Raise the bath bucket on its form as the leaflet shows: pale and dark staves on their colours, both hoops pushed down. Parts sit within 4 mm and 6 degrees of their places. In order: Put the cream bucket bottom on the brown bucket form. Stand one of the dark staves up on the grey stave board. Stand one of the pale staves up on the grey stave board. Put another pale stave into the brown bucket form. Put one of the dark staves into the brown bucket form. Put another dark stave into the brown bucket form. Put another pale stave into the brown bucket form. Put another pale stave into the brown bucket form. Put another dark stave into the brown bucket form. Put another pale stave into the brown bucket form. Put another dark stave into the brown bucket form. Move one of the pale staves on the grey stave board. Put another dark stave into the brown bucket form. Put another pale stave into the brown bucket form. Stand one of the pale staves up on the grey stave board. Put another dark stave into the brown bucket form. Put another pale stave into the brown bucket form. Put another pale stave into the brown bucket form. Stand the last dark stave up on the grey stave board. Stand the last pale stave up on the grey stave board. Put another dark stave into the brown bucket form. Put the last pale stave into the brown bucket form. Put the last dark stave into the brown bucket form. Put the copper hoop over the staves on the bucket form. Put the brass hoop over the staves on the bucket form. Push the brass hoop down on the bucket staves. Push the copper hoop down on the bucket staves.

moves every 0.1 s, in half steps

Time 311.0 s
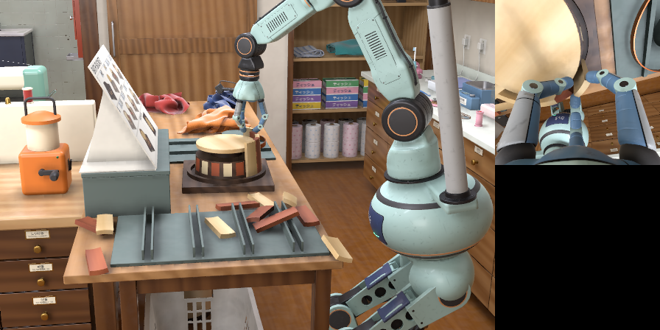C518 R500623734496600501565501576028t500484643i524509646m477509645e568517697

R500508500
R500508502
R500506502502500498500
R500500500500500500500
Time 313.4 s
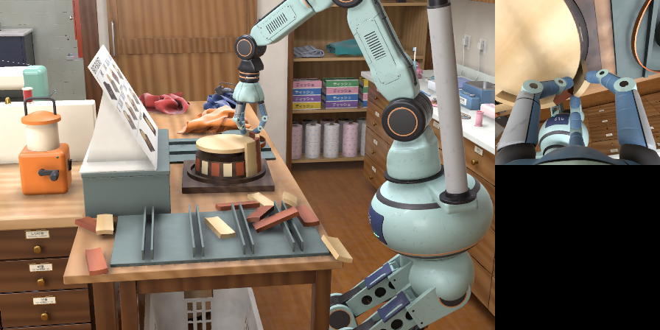C518 R500624735497600501565501576028t500484643i524509645m477508645e568517698

R497500496t500506497i481494492m519494492
R497500494t500509495i477490488m523491488
R495500495t500502499i483494493m516495493
R495500495t500486504i496505499m503502499
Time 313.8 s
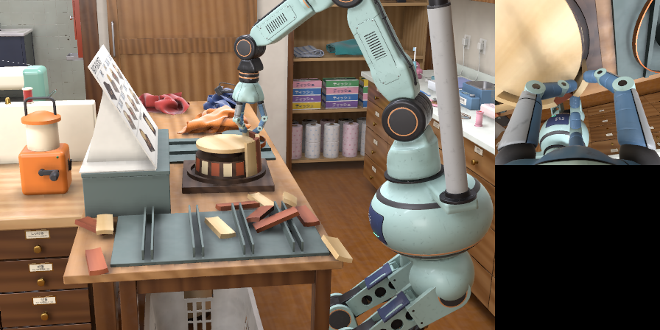C518 R499624734497600501565501576022t500491640i523505644m477508645e567517698

R495500495t500475507i506512502m493508501
Rt500479505i508512502m492509501
Ri508510501m493508501
R500498500i504504501m497504501
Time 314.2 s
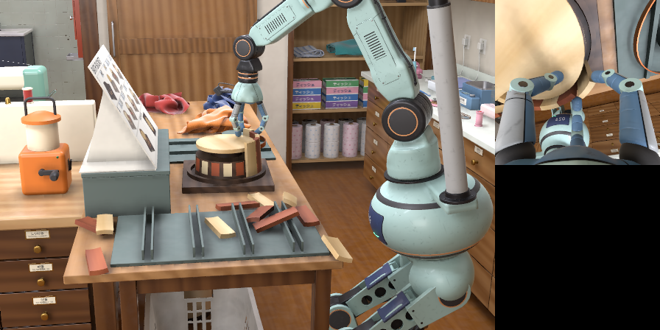C518 R499624733497600501565501576053t500466646i530517646m470517646e567517697

R500490500i501501500m499501500
R500482500i499499500
R502470500m501499500
R503462493500496498500t500493500i505502500m495503500
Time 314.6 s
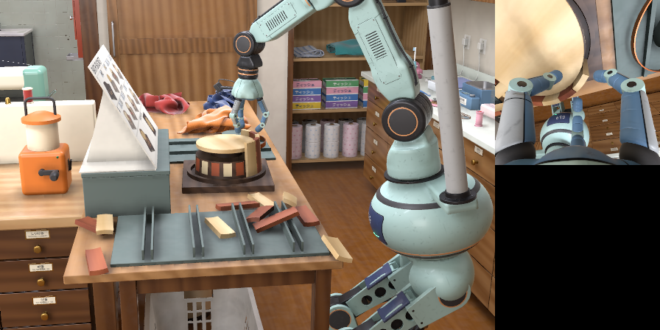C518 R499620733496600501565501576055t500465647i531518646m469518646e569516697

R508462466500482500500t500481500i516508500m484509500
R514470434500466502500t500471500i525514500m475514500
R520474404498454502500t500466500i531518500m469518500
R521478390498446500500i525515499m475514499
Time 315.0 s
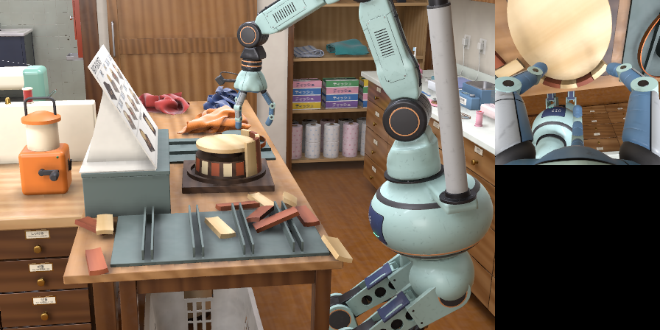C518 R501613720495600500546502589111t500436647i555531648m446532648e577512691

R522484386498444500500m485508499
R522490384496444501500t500493499i505503499
R524496383494444501500t500495499
R522500384494442501500
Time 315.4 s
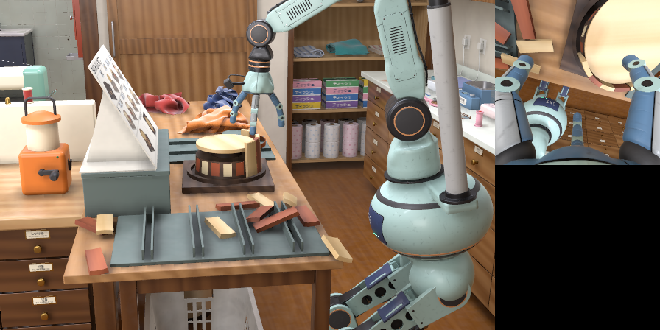C518 R506611695495600497505503600142t500421646i569540646m431540646e587510686

R522500384494444501500t500500501
R522502382494444501500t500501500
R522502384494444501500t500501500
R522504382494442499500
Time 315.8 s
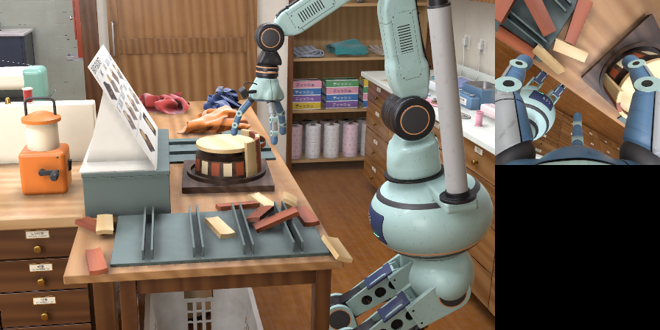C518 R511611670496600493464505593142t500421646i569540646m431540646e590509686

R519520390494442499500
R517542399494444499500
R517566409494444499500
R515582411494442499500
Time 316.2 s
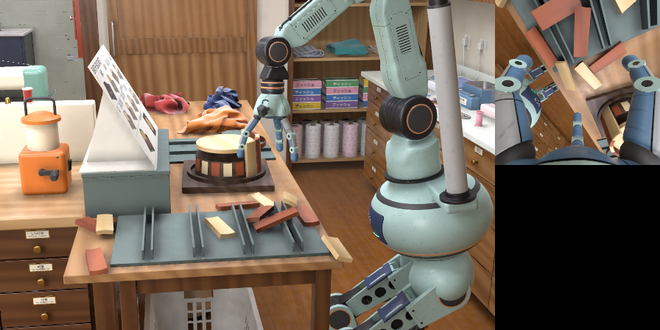C518 R515619648500599489428508569142t500420646i569540646m431540646e583511683

R514586416494444499500
R515584420495446497500
R511564441496460499500
R507546462496474499500
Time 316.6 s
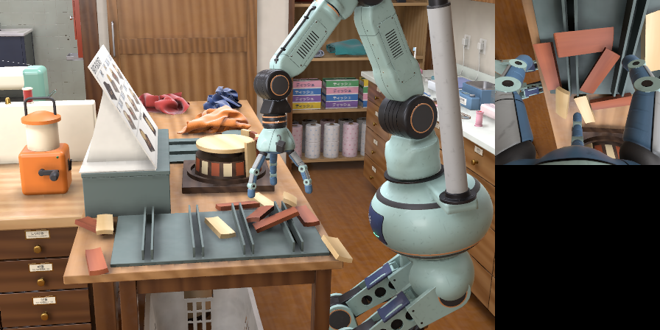C518 R518636632506599488408510538142t500420646i569540646m431540646e570516675

R503524485
R499512496
R500504500
hold
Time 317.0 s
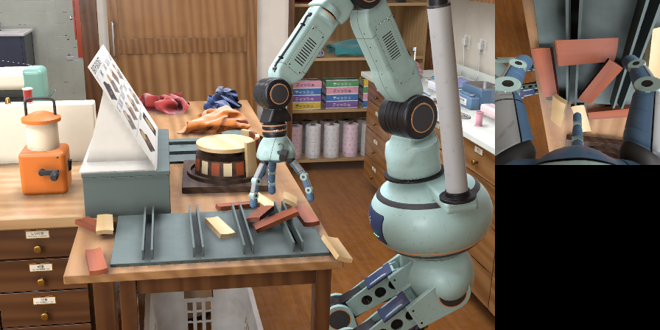C518 R519639630507599487406511533142t500420646i569540646m431540646e568517673

hold
hold
R496510499502498500500t500503501i496498501m504498501
R494520499t500507502i491495503m509495503
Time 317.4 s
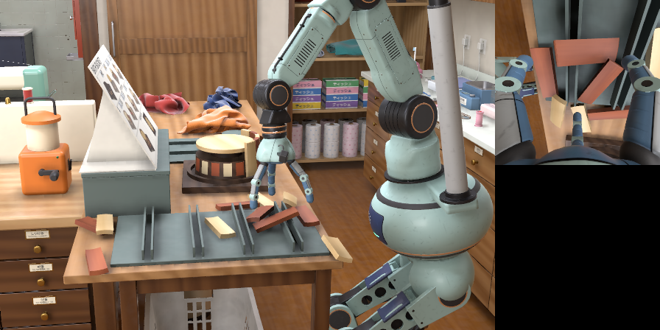C518 R518640630507599488406511533139t500422647i567539647m433539647e567518672

R494526499t500503501i497498501m503499501
R494528501t500505501i494496502m507497502
R496526501502498500500t500497499i504502498m497502498
R498522498t500497499
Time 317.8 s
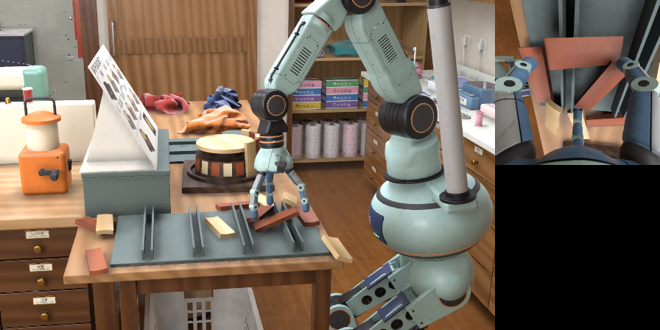C518 R517646630508599489406511532132t500425648i563536648m437537648e563520670

R500516498500500502500
R502512498
R500506500
hold
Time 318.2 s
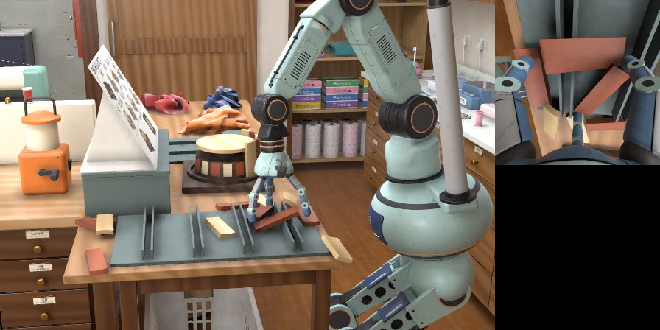C518 R517648630507599489406510532138t500423647i567538646m434539646e561521669

R500500500
Rt500507500i494497500m505497500
Rt500512500i489494500m511494500
Rt500511500
Rt500499500i498499501m502499501
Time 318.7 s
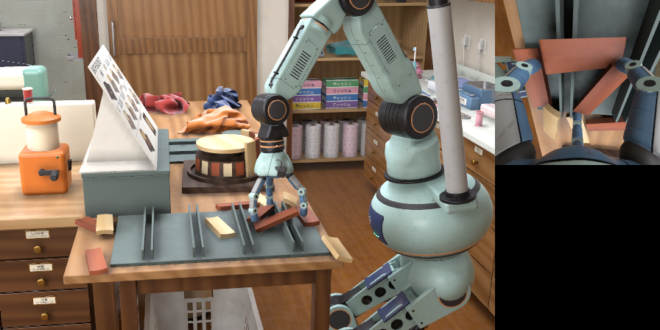C518 R517648630507599489406510532122t500433647i561534646m439534646e561521669

Rt500499501i493497503m507497503
Rt500503502i487494504m513494504
Rt500506502i486494503m513493503
Rt500505501m513494502
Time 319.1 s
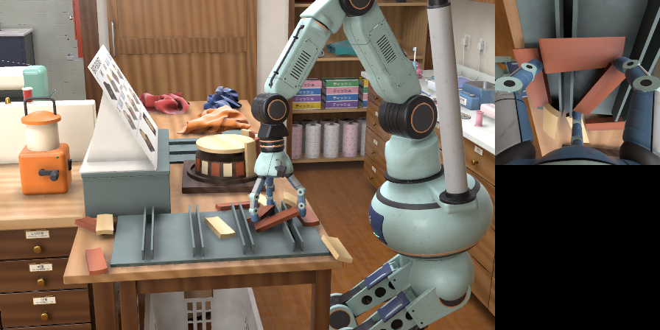C518 R517648630507599489406510532119t500435649i561532648m439533648e562521669

Ri487495502
hold
hold
hold
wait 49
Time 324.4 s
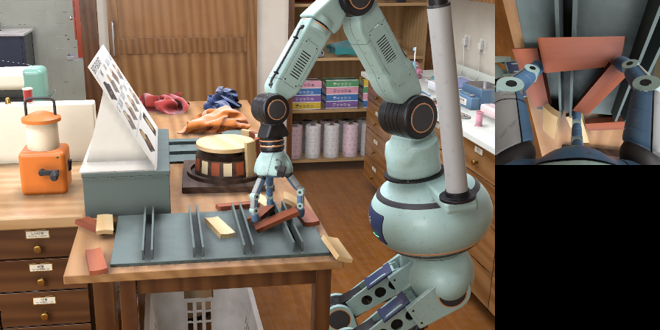C518 R517648630507599489406510532117t500437649i561532648m440533648e562521669

R502496500
R502486500
R502470500
R504456499
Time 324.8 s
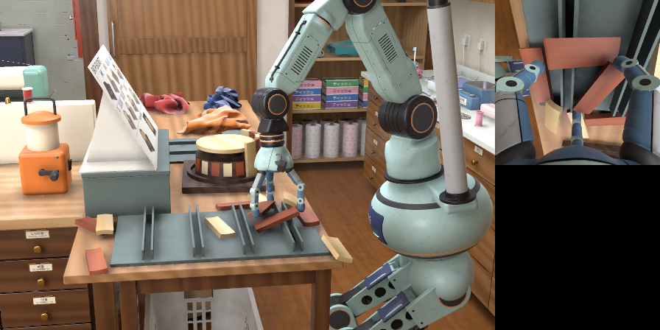C518 R517644630507599489406510532117t500437649i561530648m440532648e563520670

R512442488502494502500
R519434470505486505500
R527440450508480509500
R536452434508476511500
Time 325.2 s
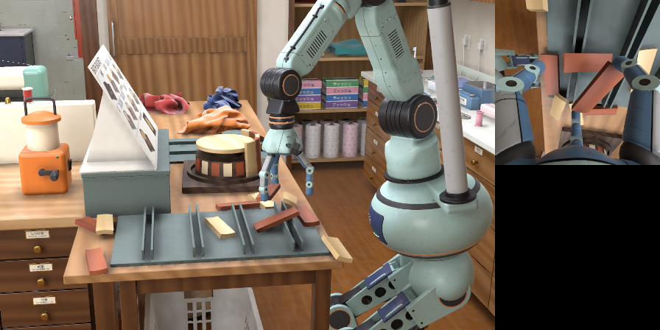C518 R522631622503600493402504521116t500437649i561530648m439531648e572516672

R543472420506474511500
R548492413506474511500
R549512417504476511500
R544530424504476511500
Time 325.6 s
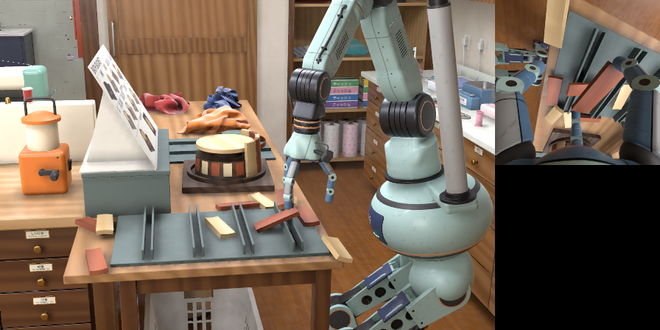C518 R532630604494600498400495502116t500437649i561530648m439531648e574516666

R537552438504476511500
R528570454502476510500
R517562472499482506500
R509540486499492504500
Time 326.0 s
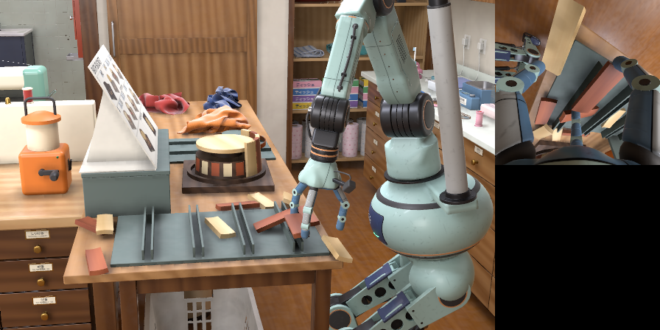C518 R537643595488599499401488487116t500437649i561530648m439531648e571521654

R503522495500496502500
R502512498
hold
R500502500
hold
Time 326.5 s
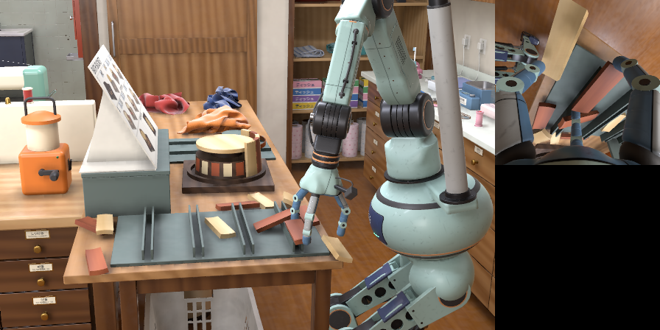C518 R537645595488599499402488486116t500437649i561530648m439531648e571522652

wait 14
R498500500
R496502501
R494506501
R494506501
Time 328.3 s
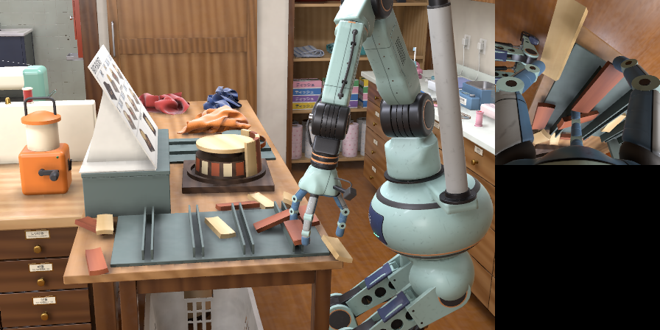C518 R536646595488599499402488486116t500437649i561530648m439531648e570522652

R494506501
R496506503
R500500500
R500500500
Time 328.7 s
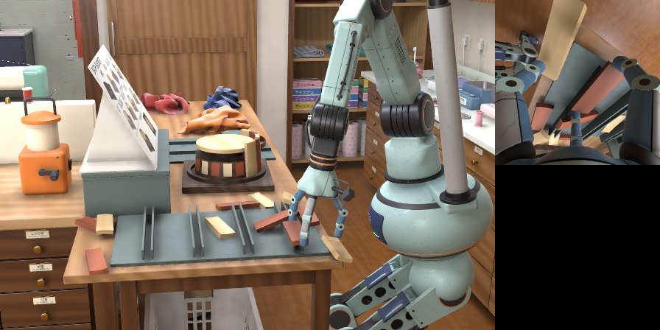C518 R536646595488599499402488486116t500437649i561530648m440530648e570523652

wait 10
Ri488497502m512497502
Rt500496500i492499502m507500502
Rt500490498i501504500m499504500
Rt500486498i506507499m494508499
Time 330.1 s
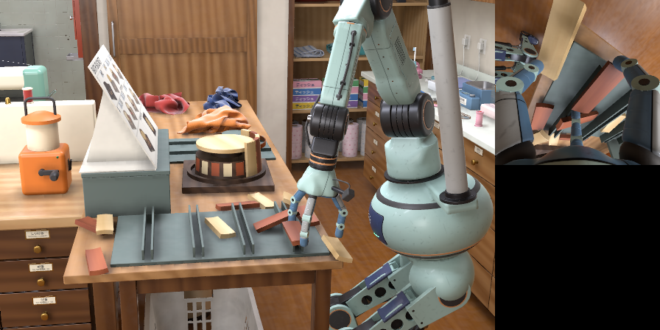C518 R536646595488599499402488486120t500433649i562531648m439532648e570523652

Rt500489498i507508498m493508498
Ri505507498
Ri502503499m498502499
Ri500501500
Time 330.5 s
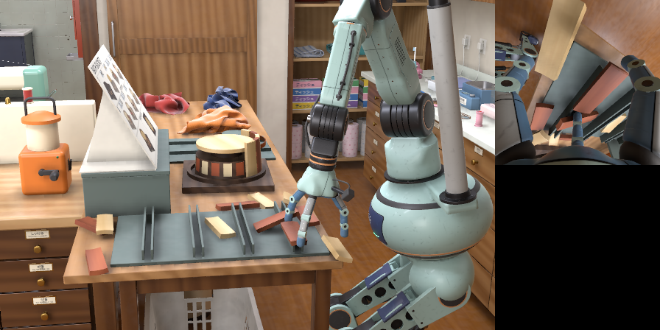C518 R536647595488599499402488486140t500422647i568539646m433539646e570523652

hold
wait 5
R500498500
R500496500
R500490500
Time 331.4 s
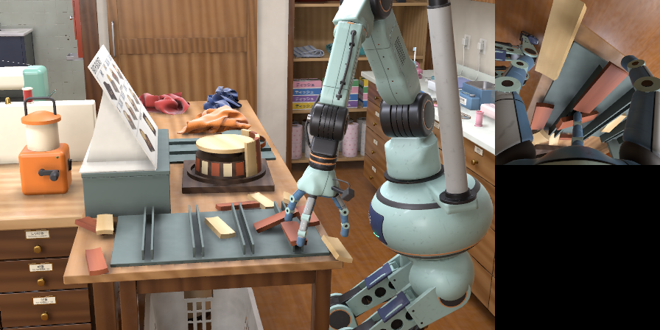C518 R536646595488599499402488486140t500422647i568539647m433539646e570523652

R500476500500498500500
R498466498499492496500t500506500i495497500m506497500
R495470495504474487500t500512500i490494500m511494500
R489478488508456476500t500511500i490494500m511494500
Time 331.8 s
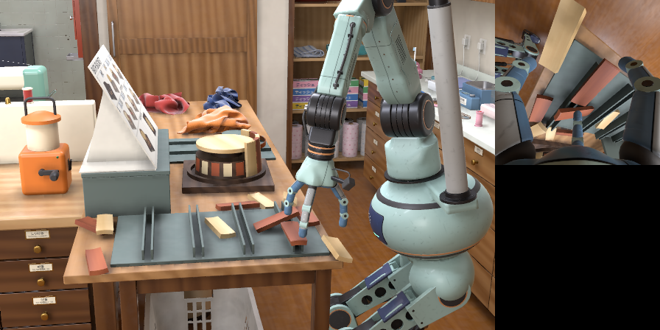C518 R535640595492600499403492477127t500428647i562536647m439536647e571521654

R486486482513444471500t500508500i490495500m510494500
R486490480516436468500t500505500i490494500m511493500
R488492480521434469500t500504500i490494500m511493500
R488492478525434471500t500505500i490494500m511494500
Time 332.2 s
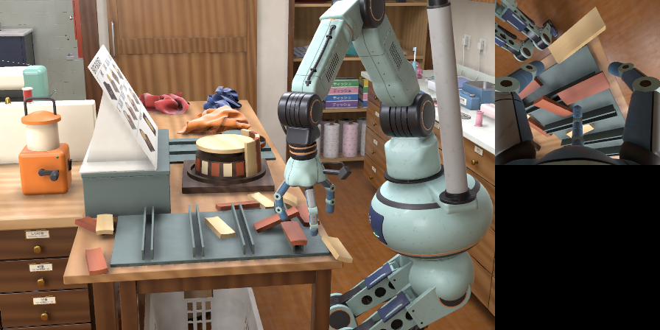C518 R533637591513598512424517438101t500438647i550529647m452528646e564529646

R490492478530432476500t500507500i490494500m511494500
R490492478533432479500t500509500i490494500m511494500
R491492477533432483500t500509500i490494500m509494500
R491494477536434487500t500509500i495497500m504497500
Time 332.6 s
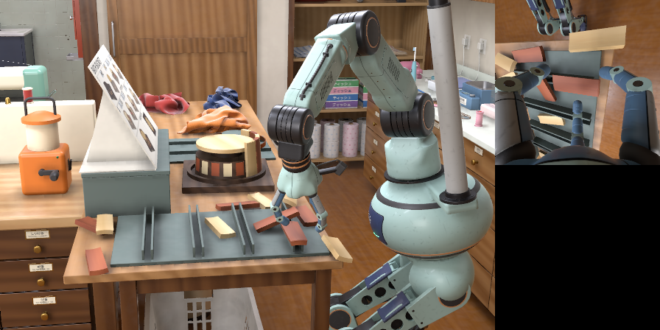C518 R531635587516590541467544416076t500447647i538522647m464521647e560543631

R494494479537436493500t500508500i495498500m503498500
R494494481535438499500t500511500i496498500
R495498485527452501500t500502499i495497499m505498499
R498502490519470502500t500510498i484491496m515492496
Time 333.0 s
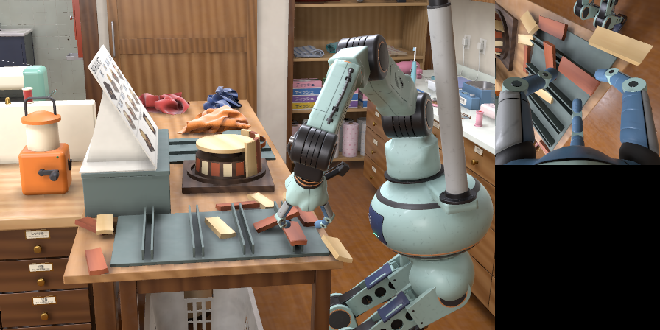C518 R529633584497577564505564423063t500458647i533519647m467519646e564554618

R499506496509484502500t500504499i496498499m503498499
R500506500t500513498i489493497m511493497
Rt500500501i508504502m492504502
hold
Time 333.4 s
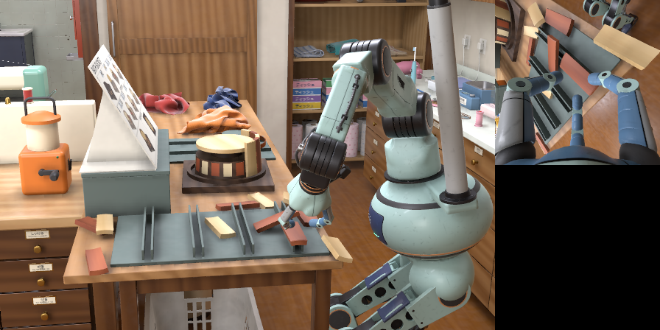C518 R529634583492575566509567426042t500467645i524513645m476513644e565555617

hold
hold
R496510499500498500500
R494518499
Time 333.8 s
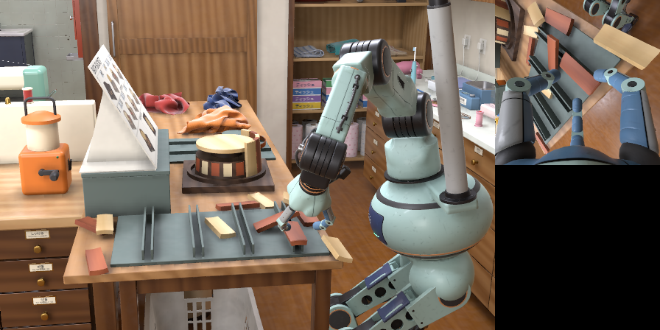C518 R528635583491575566510567426059t500462647i532518647m468518646e565556616

R494524499500498500500
R494524499500498500500
R496518501500498500500
R498510500
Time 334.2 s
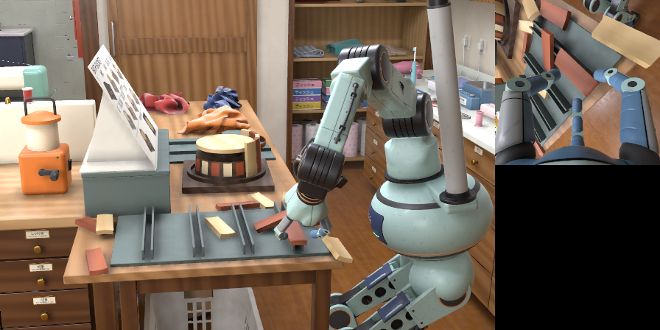C518 R527640583490574566511567426059t500462647i532518647m468518646e564558615

R500504500
hold
hold
R500504500
R500508500
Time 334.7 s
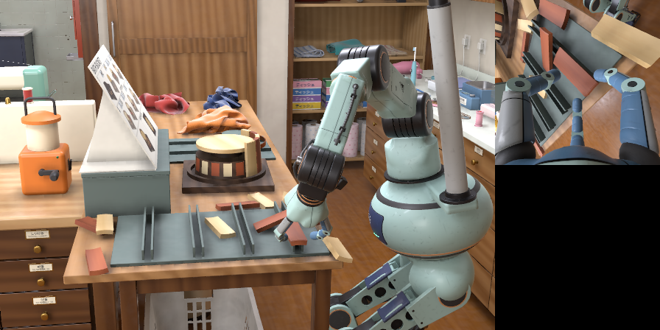C518 R527641583490575566511567426059t500462647i532518647m468518646e564558615

R500512498
R502512498
R502510500
R500508500
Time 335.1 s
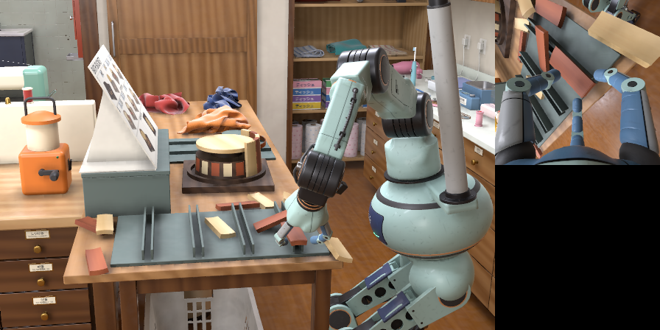C518 R527643583490575566511567426059t500462647i532518647m468518646e564560615

R500506500
hold
Rt500506500i495497500m505497500
Rt500512500i489494500m510494500
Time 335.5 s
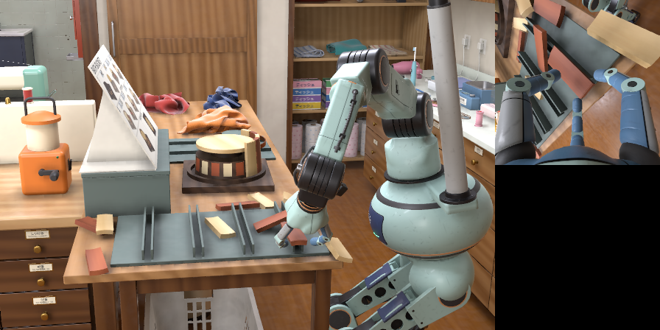C518 R527644583490575566511567426057t500464647i532518647m468518646e564560615

Rt500512500i489494500m510494500
Ri493496500
Rt500501499i496498498m504499498
Rt500503498i492496496m508497497
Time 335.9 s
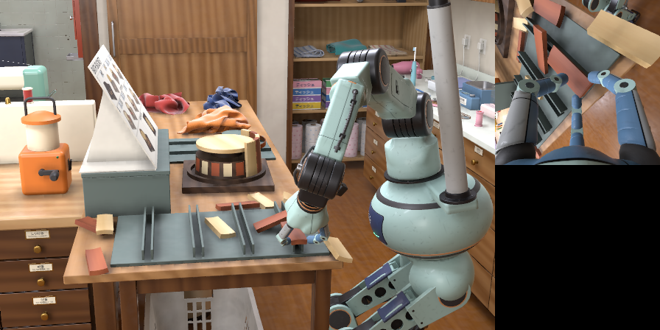C518 R527644583490575566511567426038t500475646i525513647m475513647e564560615

Rt500506497i488494494m512495495
Ri488495495
hold
hold
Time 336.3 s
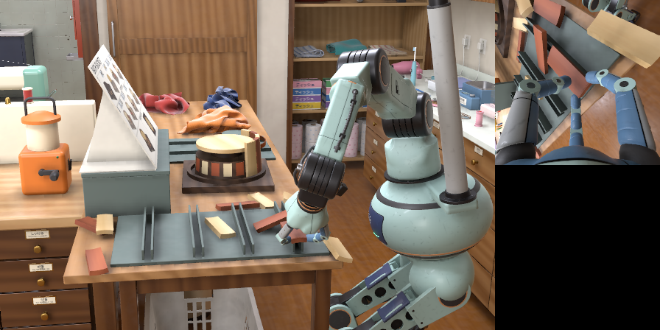C518 R527644583490575566511567426032t500481643i524509645m475510646e564560615

hold
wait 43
R499486504485500499500
R498470511469500496500
R496456521456500492500
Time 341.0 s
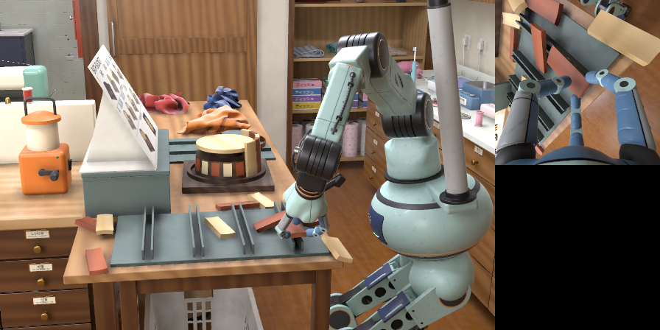C518 R527640584492584554512554417032t500481643i524509645m475510646e564552620

R497452525447500492500
R495452527443500491500
R496456529443498491500
R494460534443500491500
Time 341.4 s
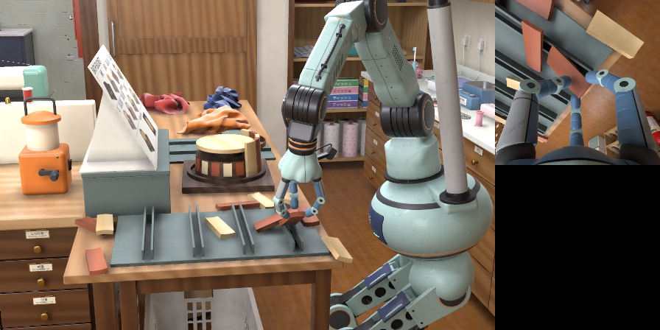C518 R526631589497599515515515402032t500481643i524509645m475510646e566529643

R495466536445500490500
R494474534454500493500
R495482525466500494500
R498490513481500496500
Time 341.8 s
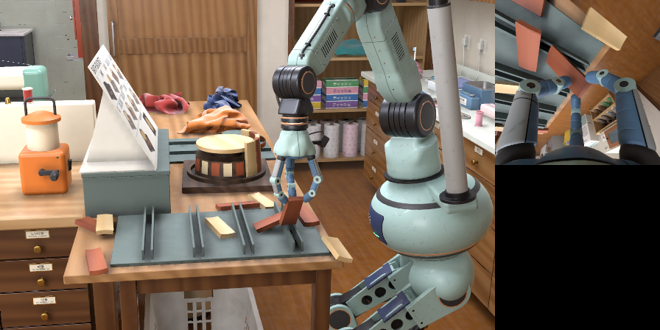C518 R525626595502599484514484402032t500481643i524509645m475510646e570519662

hold
hold
hold
hold
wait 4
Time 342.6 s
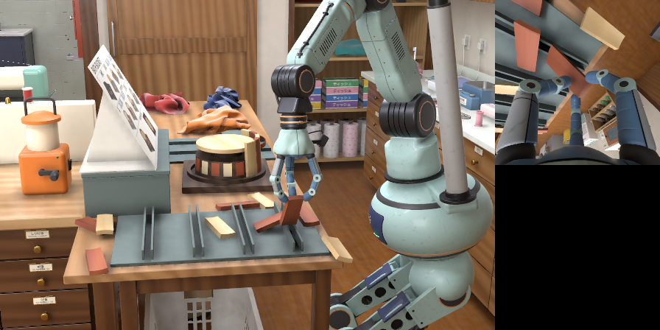C518 R525626595502599483514483403032t500481643i524509645m475510646e571518663

hold
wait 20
R500486500
R498472502
R497460515498500500500
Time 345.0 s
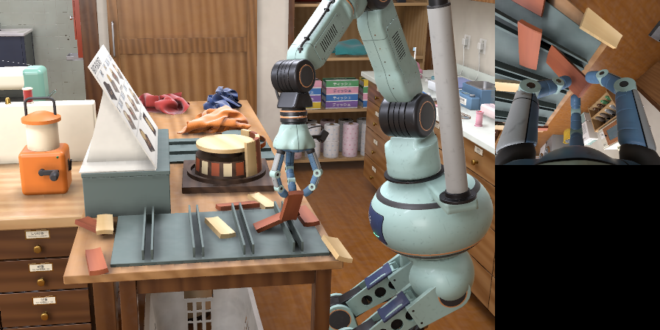C518 R525622595502599483514483403032t500481643i524509645m475510646e571517664

R494452532496502501500
R488452562494506499500
R482456587489508498500
R481458600489508498500
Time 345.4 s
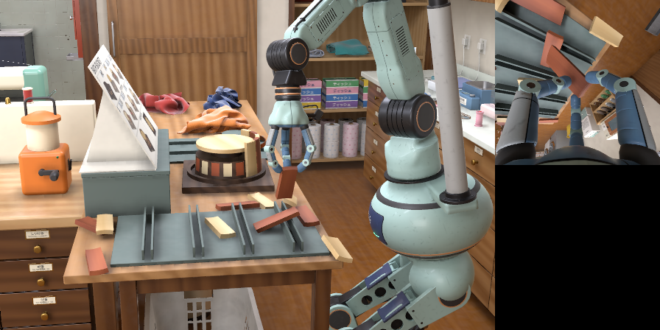C518 R522612610502597476510476403032t500481643i524509645m475510646e578513675

R481458602489508498500
R481458600489508498500
R479458600489508498500
R479460602489508498500
